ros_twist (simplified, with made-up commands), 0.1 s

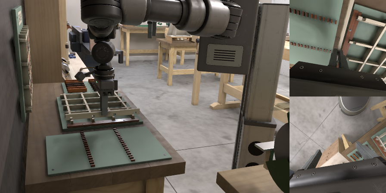R 400 -382 264, 0 0 -100, 0 100 0, 110. L 434 286 64, 0 0 -100, 51 -86 0, 7. Camera 101 1230 437, 19 -93 -30, -98 -21 4

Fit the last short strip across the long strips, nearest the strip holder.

right_twist: {linear: {x: 0.000, y: 0.000, z: 0.000}, angular: {x: 0.00, y: 0.00, z: 0.00}}
right_gripper: {position: 0.110}
left_twist: {linear: {x: 0.057, y: -0.128, z: -0.021}, angular: {x: 0.00, y: 0.00, z: 0.00}}
left_gripper: {position: 0.000}
